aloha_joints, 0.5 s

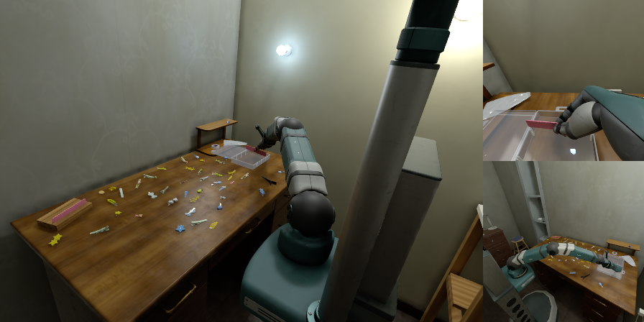R joints 55 64 52 13 64, 573 -662 807, 71 -6 -71, -19 -97 -11, 0, tips 14 39 125, 17 52 126, 5 41 64. Torso joints 484. Base. Camera -67 573 1342, 47 -79 -41, -84 -54 8
[0.955, 1.125, 0.907, 0.221, 1.125, 0.00, 0.014, 0.039, 0.125, 0.017, 0.052, 0.126, 0.005, 0.041, 0.064, 0.484, 0.000, 0.000, 0.000]

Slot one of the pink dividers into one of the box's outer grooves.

[0.955, 1.131, 0.904, 0.218, 1.120, 0.00, 0.015, 0.043, 0.124, 0.017, 0.049, 0.125, 0.005, 0.040, 0.064, 0.484, 0.000, 0.000, 0.000]
